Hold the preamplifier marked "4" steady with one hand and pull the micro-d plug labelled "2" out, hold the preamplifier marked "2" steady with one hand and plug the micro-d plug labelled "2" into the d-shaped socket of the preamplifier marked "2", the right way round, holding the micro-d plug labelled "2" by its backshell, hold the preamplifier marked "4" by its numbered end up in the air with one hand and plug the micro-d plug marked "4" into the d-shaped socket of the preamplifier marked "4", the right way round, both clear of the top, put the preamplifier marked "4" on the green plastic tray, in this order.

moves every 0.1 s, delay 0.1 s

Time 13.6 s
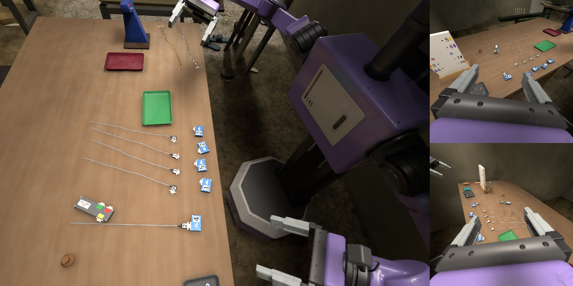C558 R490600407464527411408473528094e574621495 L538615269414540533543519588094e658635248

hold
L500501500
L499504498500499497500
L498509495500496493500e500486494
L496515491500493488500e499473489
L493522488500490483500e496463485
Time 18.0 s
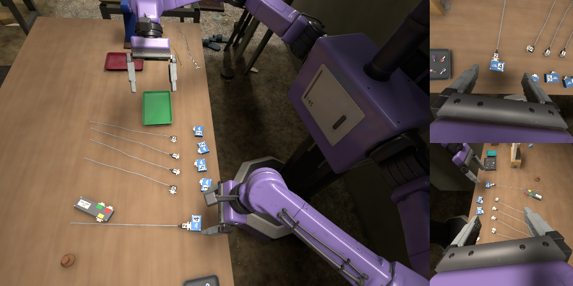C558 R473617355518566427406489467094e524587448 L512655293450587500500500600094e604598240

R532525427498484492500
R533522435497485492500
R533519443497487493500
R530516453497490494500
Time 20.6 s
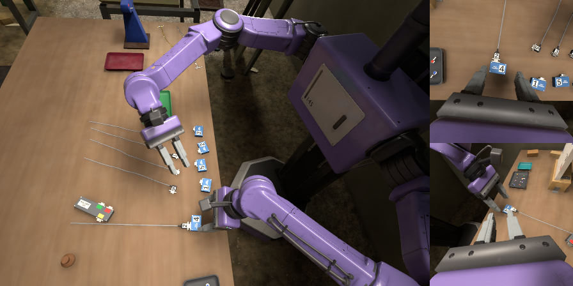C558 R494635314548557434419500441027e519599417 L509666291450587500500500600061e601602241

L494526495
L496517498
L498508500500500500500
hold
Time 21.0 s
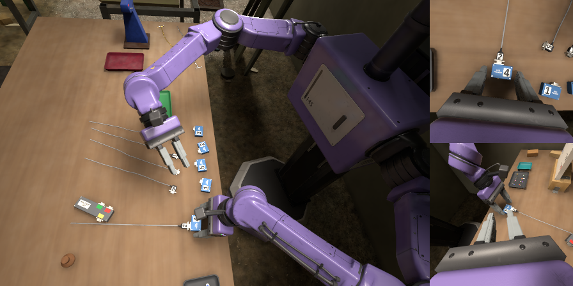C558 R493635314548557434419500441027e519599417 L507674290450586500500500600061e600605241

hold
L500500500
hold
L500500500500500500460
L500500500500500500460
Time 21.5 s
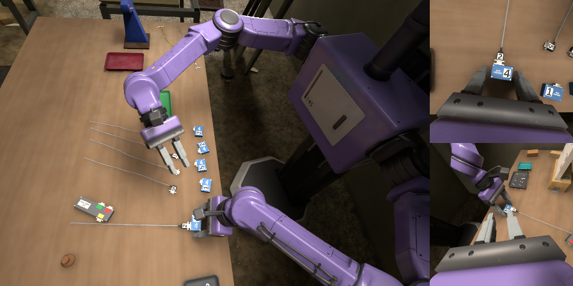C558 R493635314548557434419500441027e519599417 L507674290450587500500500600049e600605242

L500500500500500500460
L500500500500500500490
L500498500500500500490
L500491500500501500490
L500482500500502501500
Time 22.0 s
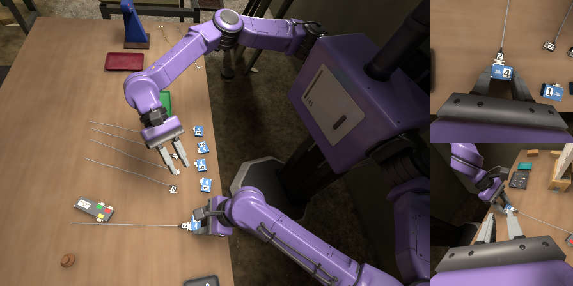C558 R493635314548557434419500441027e519599417 L507674290450587500501500600044e600605241

L500476501501506502500
L501476502501511503500
L502479502502516504500
L502483503503521505500
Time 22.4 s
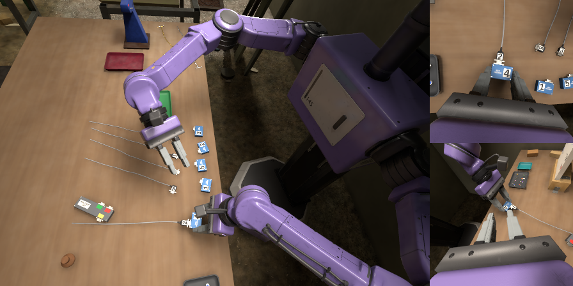C558 R494635314548557434419500441027e519599417 L507666290448585507511499599044e604602240

L502487503503523506500
L502490504503524506500
R502503498 L503493503503523506500
R504506495 L504495503503523506500
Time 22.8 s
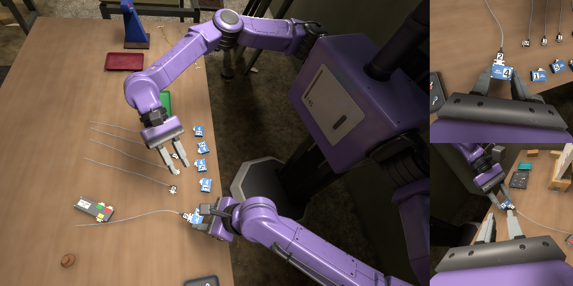C558 R494636314548557434419500441027e519599417 L508662291447581524537497593044e610603238

R508512490 L504496503504523507500
R510515486 L504497503504524507500
R513520482 L504497503503524507500
R515522480 L504498503503524506500
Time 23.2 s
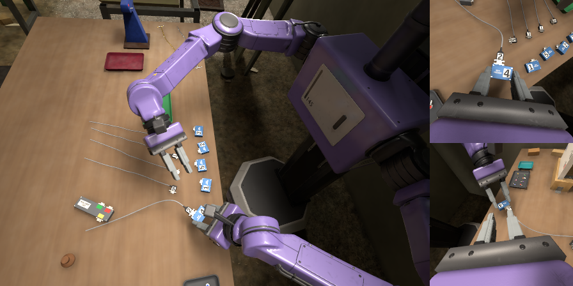C558 R496640310548557434419500441027e519602414 L510661292450576541561497580044e613605237

R514522481 L504499503503522506500
R513519483 L504499503503520505500
R509515488 L503500502502515504500
R507510491 L502499502501511503500
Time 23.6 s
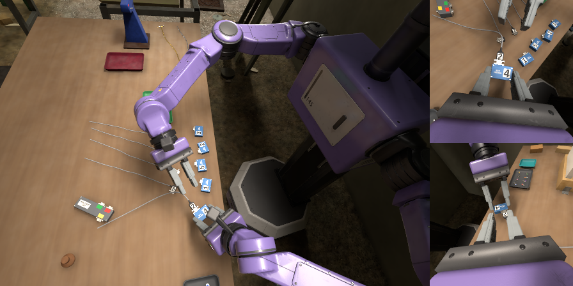C558 R501647304548557434419500441027e520605410 L511661293456572555578499563044e613607237

R504506495
L501500501500503501500
hold
hold
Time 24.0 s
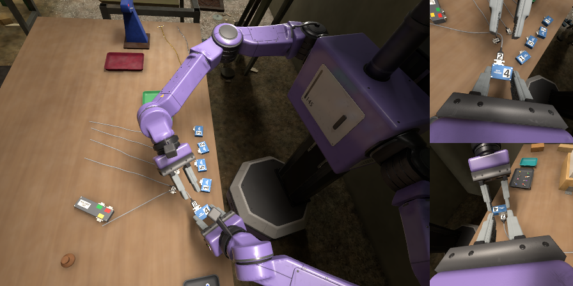C558 R502649303548557434419500441027e520606409 L511661293458571557581500559044e613608237

hold
R502506498
R504513495
R506520491
R507523489
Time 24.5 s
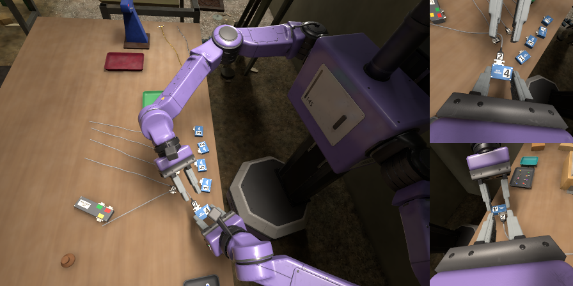C558 R503652301548557434419500441027e520608408 L511661293458571557581500559044e613608237

R507521491
R505517493
hold
hold
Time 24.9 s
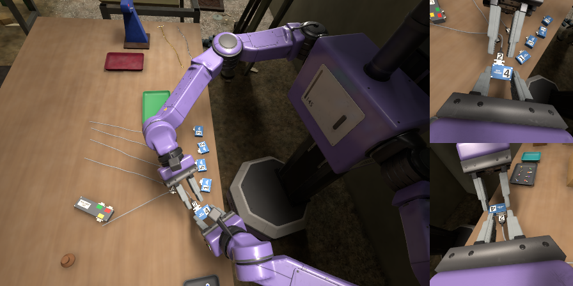C558 R504658299548557434419500441027e521611405 L511661293458571557581500559044e613608237

hold
hold
R500500500500500500473
hold
hold
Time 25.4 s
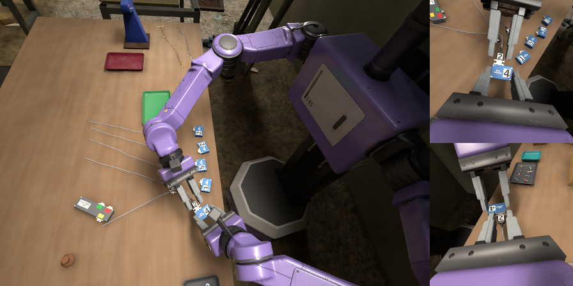C558 R504658298548557434419500441014e521611405 L511661293458571557581500559044e613608237

hold
R499500501 L501500500
R497499503500500501500 L502500498500500499500
R495499504e500494503 L502501496499500499500
R493498506501501501500 L503502495499499498500
R491498507 L503502494
R490497508 L504503493
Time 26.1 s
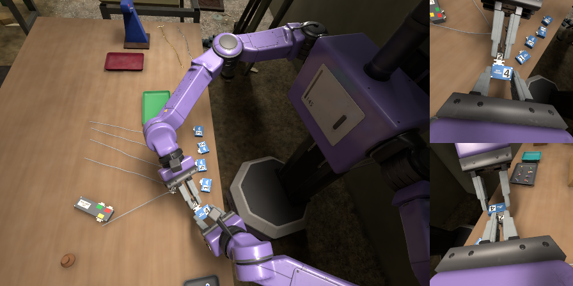C558 R504658299548557434419500441014e521610405 L511661293459571557581500559044e613608237

R489497509
R494497506 L502500497
R497499503500500501500 L500500499499500500500
hold
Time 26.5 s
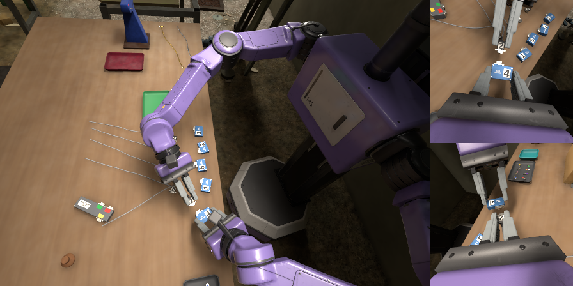C558 R501657301547558434419500442014e521609407 L512662292459572556580499560044e614608237

hold
hold
R499500510499500499500 L498500502499499499500
R496501521 L496500505499498498500e494502502
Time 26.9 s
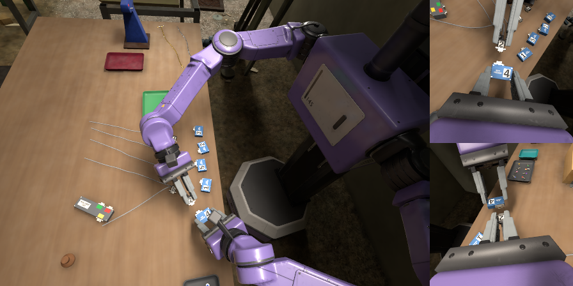C558 R501657302547559434419499442014e520609407 L512662291459572555580500560044e614607237

R491502539498499498500 L492500509498496497500
R488502553497497497500 L488500513496495497500
R486503563496496496500 L484501516495494496500
R485504568495496495500 L481503519494493495500
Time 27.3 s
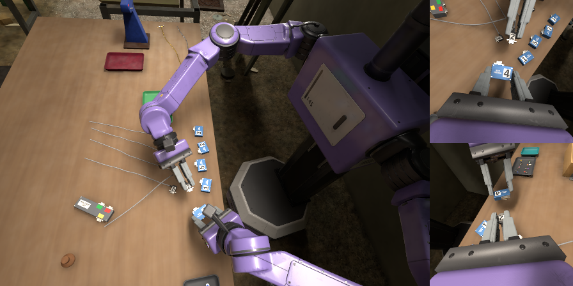C558 R498658317549555433420499441014e518610421 L509662295459576551577499564044e609607238

R485504569495497495500 L479505521493492494500
R484504570496497495500 L479508522493491494500
R485503570496496496500 L480511520493491495500
R485504571496496496500 L483514517494492495500
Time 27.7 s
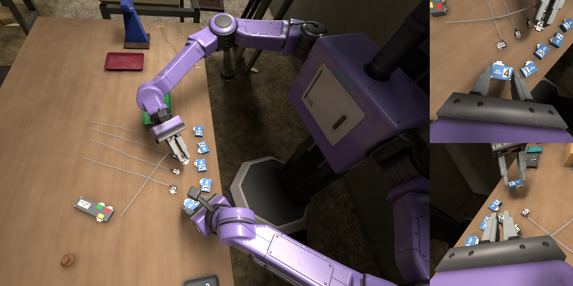C558 R493659340554549431421500438014e519612437 L502665302460582541571499571044e597604243

R485504570496496496500 L487518513
R484504570496496496500 L491520509497497497500
R485503567496496496500 L496519505
R486503562496496496500 L498516502
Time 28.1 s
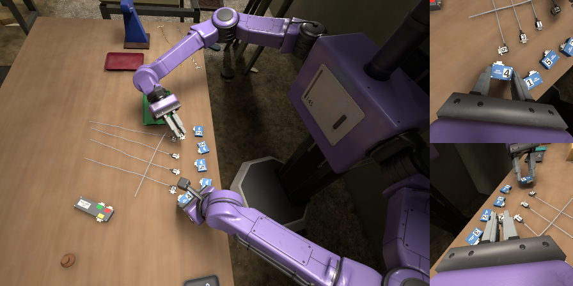C558 R489660363558543431424500435014e522613448 L498671306462585535567499574044e591605246

R489503550497497496500 L500512500500499500500
R492502537498498497500 L500508500
R496501521 L500504500
hold
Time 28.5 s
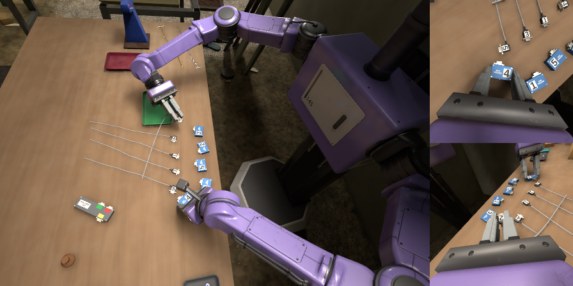C558 R486661377561539431425500434014e523614451 L498674306461585535566499575044e590606247

R500500503
hold
hold
L500500500500500500515
hold
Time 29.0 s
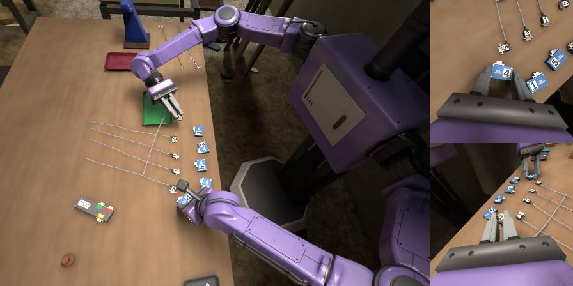C558 R486661378561539431425500433014e523614452 L498674306461585535566499575044e590606247

hold
hold
L502495499
L504486498
L506476500500498501500
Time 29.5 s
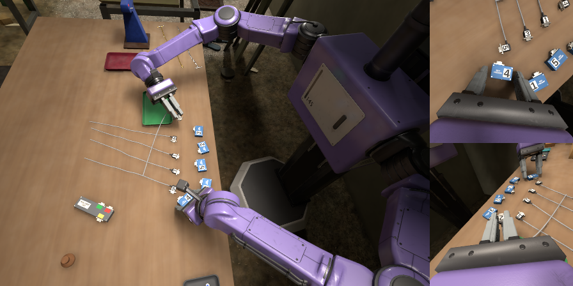C558 R486661378561539431425500433014e523614452 L498674306461585535566499575059e590605246

L508469506500493503500
L510470516500488505500
L511475526501483506500
L511482533501479507500
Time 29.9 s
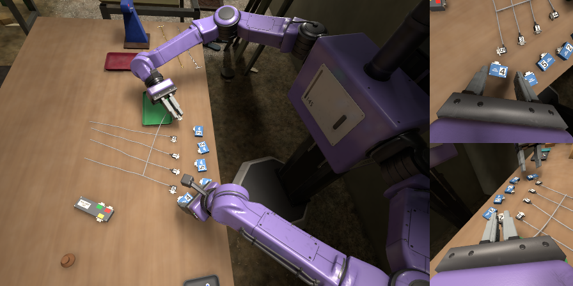C558 R486661378562539431425500433014e523614451 L501664308456584531560502580059e594601245

L510488538501478508500
L509491539501477509500e481498512
Re499497499 L509494540501477509500
L508496539502476510500
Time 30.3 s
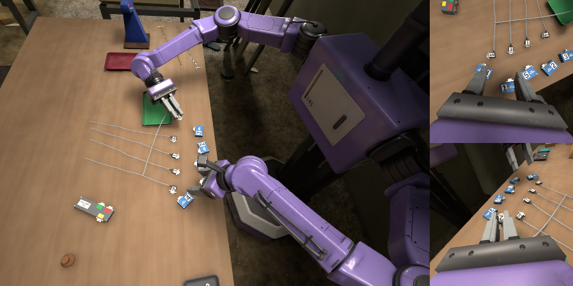C558 R486661378561539431425500433014e523614452 L505660320442579519538505593059e589599248

L508498540502476510500
L508499540502476510500
L509500540501477510500
L509500539501477509500
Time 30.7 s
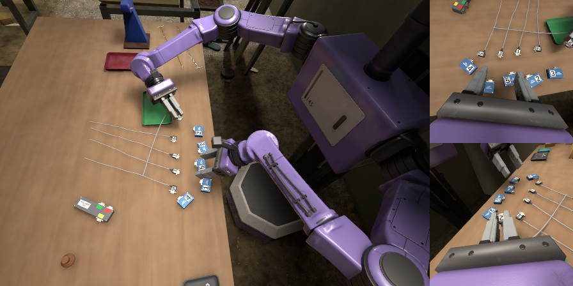C558 R486661378561539431425500433014e523613451 L508660333431572503511506599059e576598259

R500500500 L509501539501477509500
L509502539501477509500
L509503539501477509500
L508504536501478509500
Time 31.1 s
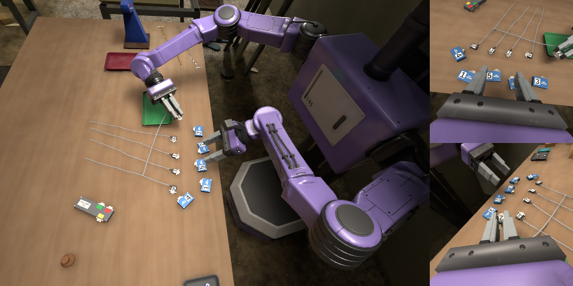C558 R486661378561539431425500433014e523613451 L511660346425565485484504599059e563596279

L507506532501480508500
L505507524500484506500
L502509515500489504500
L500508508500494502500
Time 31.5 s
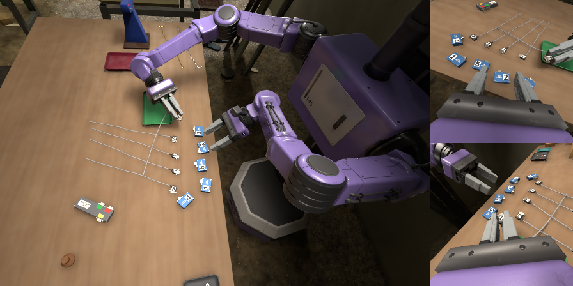C558 R486661378561539431425500433014e523613451 L513662356425558469462501592059e558596298

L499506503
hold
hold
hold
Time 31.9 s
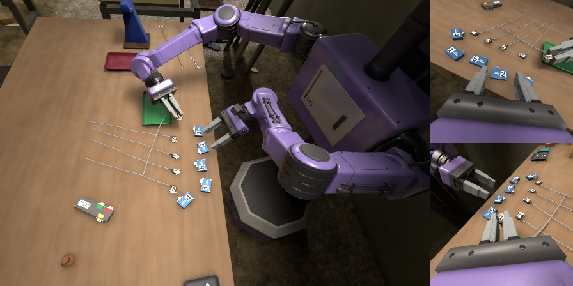C558 R486661378561539431425500433014e523613451 L513664358425557466459500591059e557597300

hold
L492500498500498500500
L484500497500496500500
L478499496500494500500
